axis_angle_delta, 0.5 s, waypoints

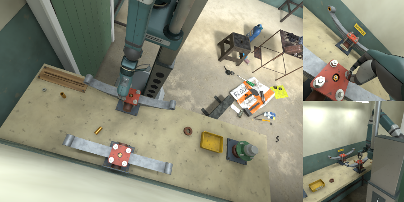R 66 444 153, 0 3 -100, 5 100 3, 5, tips 15 32 124, 16 60 125, 7 45 65. Base. Camera -1 741 866, -9 -41 -91, -95 -24 21

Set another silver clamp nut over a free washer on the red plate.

position: 0.0 0.0 -0.3; rotation: 0.51 0.71 0.48 0.1; gripper: 0.9; thumb: -0.1 -0.3 0.0; index: -0.1 0.4 0.0; middle: 0.0 -0.1 0.5
